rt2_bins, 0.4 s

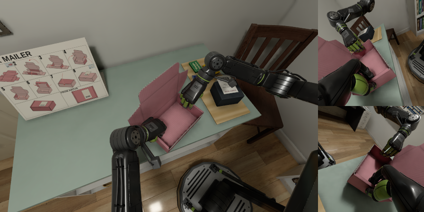R 475 -111 881, 1 0 -100, -2 100 0, 5, tips 15 34 125, 21 54 126, 5 54 125, -12 54 122, -27 54 109. L 476 109 889, 1 -2 -100, 0 100 -2, 5, tips 15 -34 125, 20 -53 126, 5 -54 125, -13 -55 122, -28 -51 109. Base. Camera 344 233 1471, 35 -35 -87, -71 -71 0

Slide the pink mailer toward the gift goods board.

0 128 130 119 128 128 128 255 128 128 128 128 128 128 128 128 128 128 128 128 127 128 128 128 129 119 128 128 128 255 128 128 128 128 128 128 128 128 128 127 127 130 128 128 128 128 127 128
